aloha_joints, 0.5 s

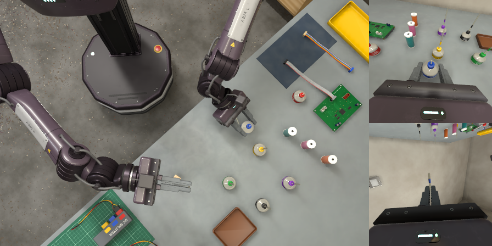R joints 67 -8 -53 44 -31 19 43, 652 283 257, 23 97 0, -97 23 1, 4. L joints 44 88 -69 116 -32 -63 -43, 491 498 51, 58 59 -56, 71 -71 0, 41. Torso joints 716. Camera 607 281 994, -15 1 -99, 8 100 0
[0.766, 1.527, -1.206, 2.033, -0.566, -1.094, -0.751, 0.37, 1.169, -0.146, -0.927, 0.773, -0.542, 0.338, 0.742, 0.03, 0.716]

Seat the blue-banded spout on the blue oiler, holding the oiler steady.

[0.853, 1.518, -1.110, 1.990, -0.520, -0.809, -1.079, 0.28, 1.173, -0.149, -0.931, 0.763, -0.539, 0.344, 0.736, 0.00, 0.716]
